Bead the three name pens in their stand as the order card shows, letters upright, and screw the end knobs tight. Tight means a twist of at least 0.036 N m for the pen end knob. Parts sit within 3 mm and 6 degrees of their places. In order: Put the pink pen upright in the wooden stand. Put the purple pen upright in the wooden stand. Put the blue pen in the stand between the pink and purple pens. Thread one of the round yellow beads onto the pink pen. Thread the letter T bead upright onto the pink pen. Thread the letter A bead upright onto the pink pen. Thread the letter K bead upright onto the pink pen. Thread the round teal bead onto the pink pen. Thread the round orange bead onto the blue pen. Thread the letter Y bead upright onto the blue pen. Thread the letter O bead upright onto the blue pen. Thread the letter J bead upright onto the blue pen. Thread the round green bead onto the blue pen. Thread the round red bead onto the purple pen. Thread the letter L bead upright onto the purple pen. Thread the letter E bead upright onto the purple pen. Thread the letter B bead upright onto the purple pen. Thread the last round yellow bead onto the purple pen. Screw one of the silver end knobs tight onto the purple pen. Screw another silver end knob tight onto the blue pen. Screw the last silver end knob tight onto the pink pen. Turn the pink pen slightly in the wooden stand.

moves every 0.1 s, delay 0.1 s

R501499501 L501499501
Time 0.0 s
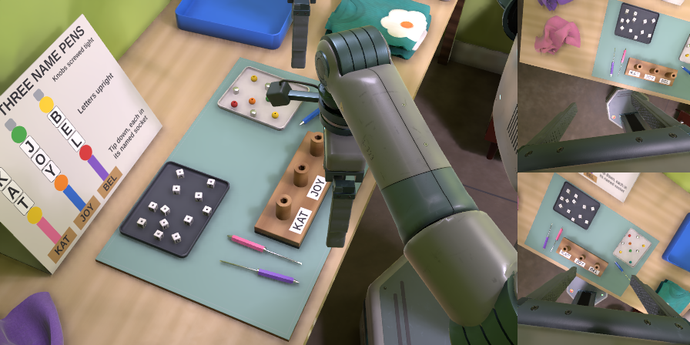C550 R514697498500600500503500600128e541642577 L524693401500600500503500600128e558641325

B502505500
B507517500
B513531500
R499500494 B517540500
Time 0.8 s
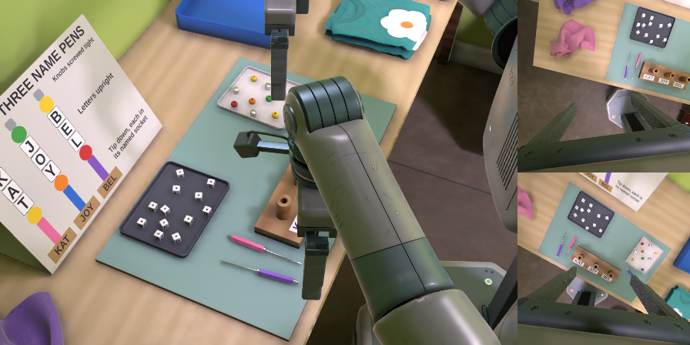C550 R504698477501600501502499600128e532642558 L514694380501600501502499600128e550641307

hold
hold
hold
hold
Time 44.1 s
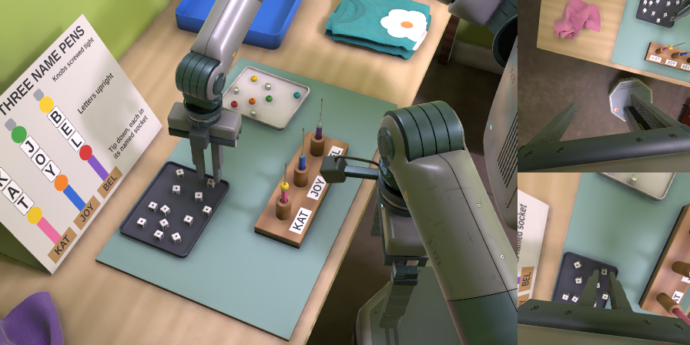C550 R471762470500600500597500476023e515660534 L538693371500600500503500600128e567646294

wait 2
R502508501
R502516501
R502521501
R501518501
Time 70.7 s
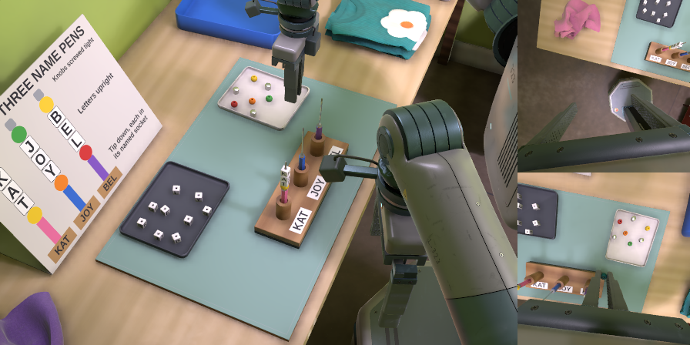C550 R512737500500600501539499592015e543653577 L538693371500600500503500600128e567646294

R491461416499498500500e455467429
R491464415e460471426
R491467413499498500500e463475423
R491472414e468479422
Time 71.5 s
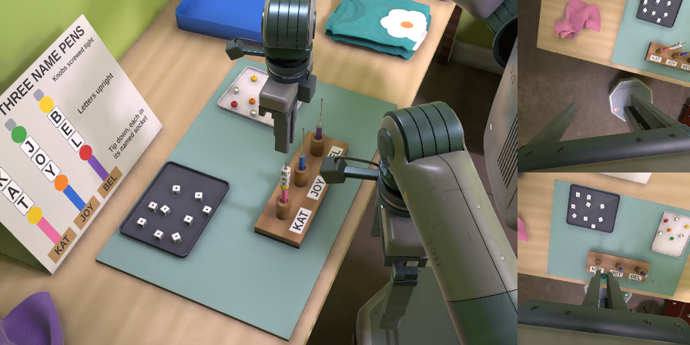C550 R507721451500600501536499593015e522638533 L538693370500600500503500600128e567646294

hold
hold
hold
hold
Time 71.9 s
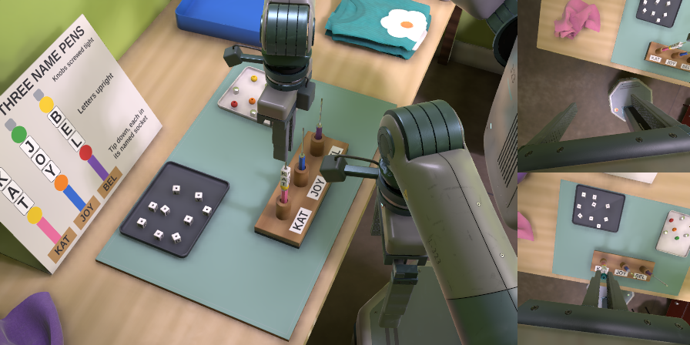C550 R507720449500600500536499593015e522638531 L538693371500600500503500600128e567646294

hold
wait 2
R501499503
hold
hold
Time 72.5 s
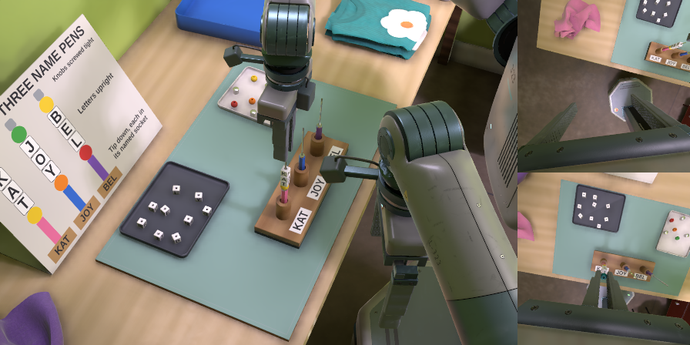C550 R507720449500600500536500593015e522638531 L538693371500600500503500600128e567646294

hold
hold
R504506501
R507512502
R507515502
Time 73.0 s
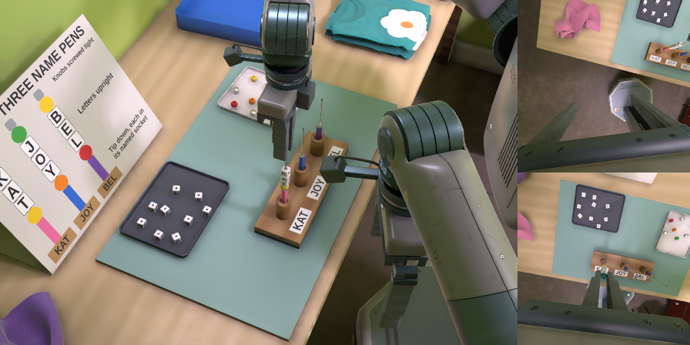C550 R507721450500600500536500593015e522638532 L538693371500600500503500600128e567646294

R504513502
R502512501
R501513500
R501515499
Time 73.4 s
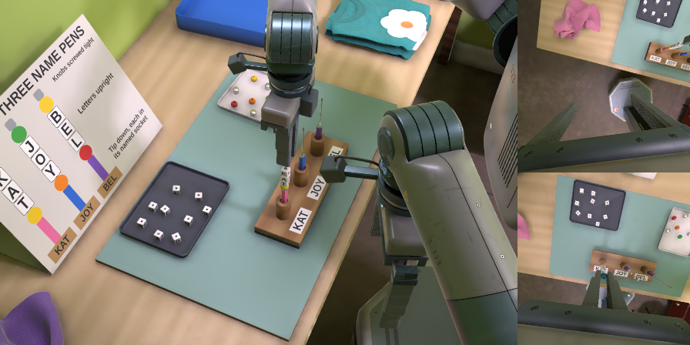C550 R508726450500600500536500593015e520641532 L538693371500600500503500600128e567646294

R501515499
R501511499
R501506500
hold
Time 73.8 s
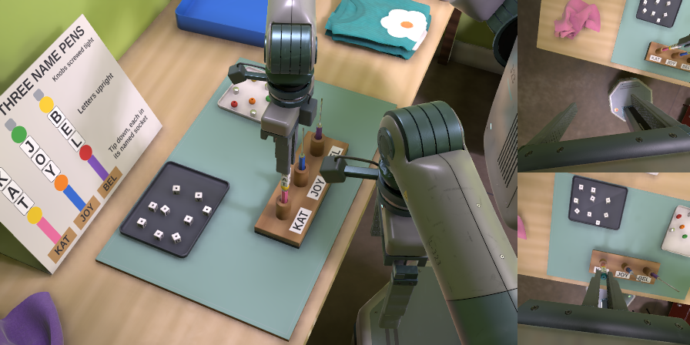C550 R508730449500600500536500593015e519643531 L538693371500600500503500600128e567646294

hold
hold
R501500501500500500511
hold
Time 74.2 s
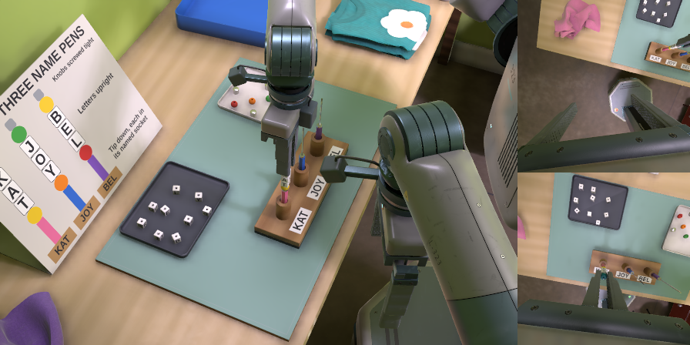C550 R508731449500600500536500593024e519643531 L538693371500600500503500600128e567646294

hold
hold
R497493505
R489483511
R479475526e511492522
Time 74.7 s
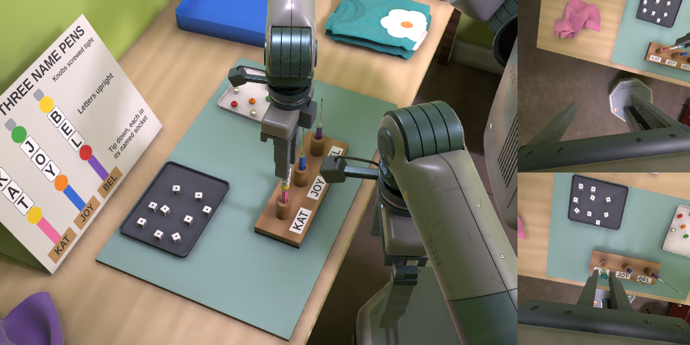C550 R508730450500600501536499593026e520643532 L538693371500600500503500600128e567646294

R473472544
R472477561499501500500
R476486573
R481497579500502500500e526512561
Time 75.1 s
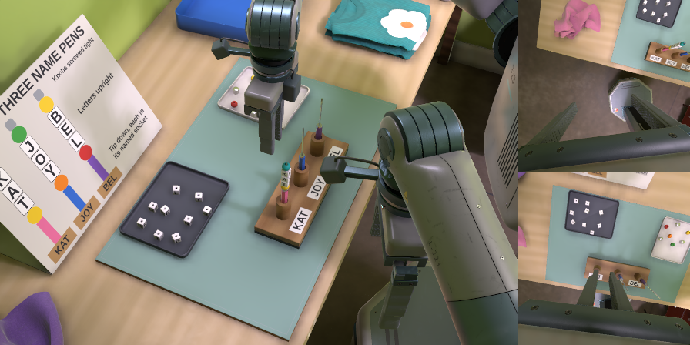C550 R499722463500600500536500593026e525642546 L538693371500600500503500600128e567646294

R485507581e528515559
R489516581e530519558
R492522580501501501500e531523555
R494529579e531527552
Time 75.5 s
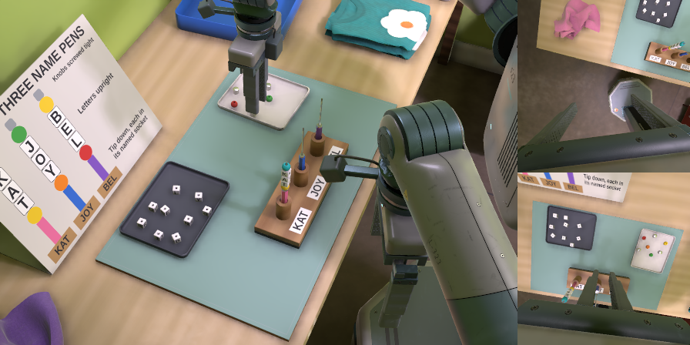C550 R494725488500600500538500593026e535648565 L538693371500600500503500600128e567646294

R496534576501502500500e531529548
R498540573e530532544
R499546569500502500500e528532538
R500553563
